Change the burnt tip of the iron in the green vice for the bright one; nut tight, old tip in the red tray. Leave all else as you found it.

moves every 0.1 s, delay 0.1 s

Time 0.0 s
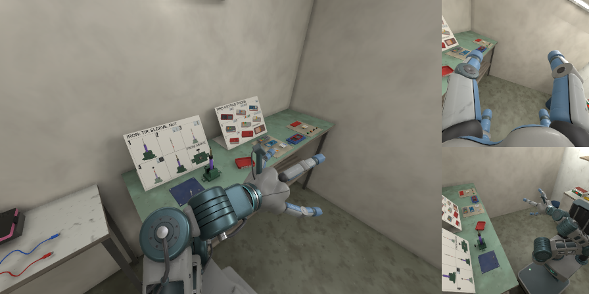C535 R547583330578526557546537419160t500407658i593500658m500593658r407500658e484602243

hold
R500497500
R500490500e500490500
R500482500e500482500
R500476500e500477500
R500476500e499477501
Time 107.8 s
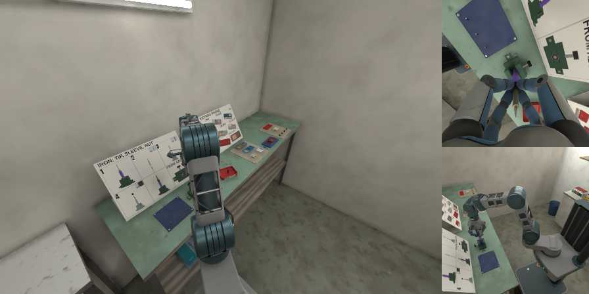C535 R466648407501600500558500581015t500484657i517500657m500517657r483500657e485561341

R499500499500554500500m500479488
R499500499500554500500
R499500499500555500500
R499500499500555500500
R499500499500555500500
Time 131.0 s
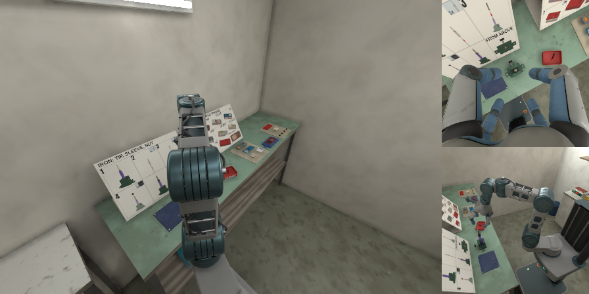C535 R469609396489592536590525465080t500451657i549500657m500549658r451500658e489557301

R503492490507500502500
R501497495504500501500
hold
hold
R500499501
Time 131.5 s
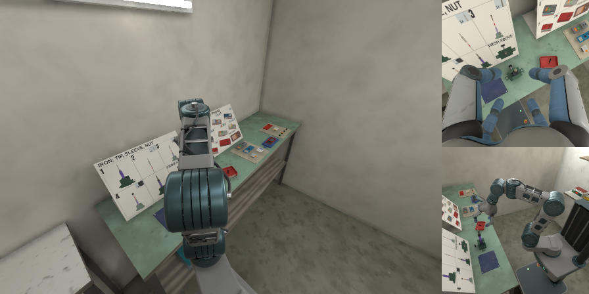C535 R470607393487589543590529467080t500451657i549500657m500549658r451500658e490559294

hold
R500500500
hold
hold
hold
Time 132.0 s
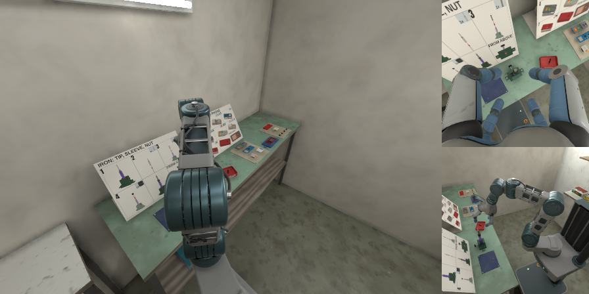C535 R470607393487589543590529467080t500451657i549500657m500549658r451500658e490559294

hold
hold
hold
hold
hold
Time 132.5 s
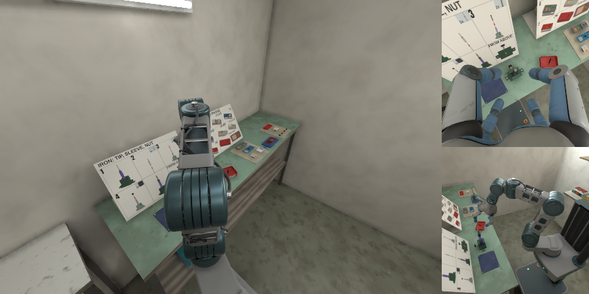C535 R470607393487589543590529467080t500451657i549500657m500549658r451500658e490559294

done
